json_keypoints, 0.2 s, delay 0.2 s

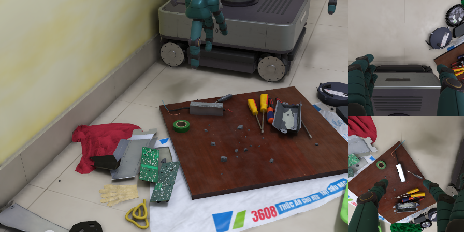R 39 -610 274, 0 0 -100, 0 100 0, 121, tips 0 -77 244, 37 164 206, 0 72 243, -37 164 206. L 449 -46 338, 0 0 -100, 0 -100 0, 202, tips 0 120 232, 37 -117 234, 0 -117 234, -37 -117 234. Camera 573 -2116 963, -34 78 -52, 92 39 -3
{"right": {"points": [38.9, -610.7, 393.7, 38.6, -681.0, 273.5, 38.7, -539.8, 273.8], "thumb": [0.0, -77.4, 243.5], "index": [36.8, 163.8, 206.4], "middle": [0.0, 72.1, 243.3], "ring": [-36.8, 163.8, 206.4]}, "left": {"points": [449.4, -45.9, 458.2, 449.0, -156.5, 338.0, 449.2, 65.2, 338.4], "thumb": [0.0, 119.6, 231.8], "index": [36.8, -116.9, 234.5], "middle": [0.0, -116.9, 234.5], "ring": [-36.8, -116.9, 234.5]}}

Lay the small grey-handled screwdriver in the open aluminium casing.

{"right": {"points": [39.1, -610.9, 395.0, 38.9, -667.1, 274.9, 39.0, -554.5, 275.0], "thumb": [0.0, -65.9, 242.1], "index": [36.9, 164.3, 206.2], "middle": [0.0, 51.8, 242.6], "ring": [-36.9, 164.3, 206.2]}, "left": {"points": [449.3, -45.9, 458.1, 449.1, -156.6, 338.0, 449.3, 65.1, 338.2]}}
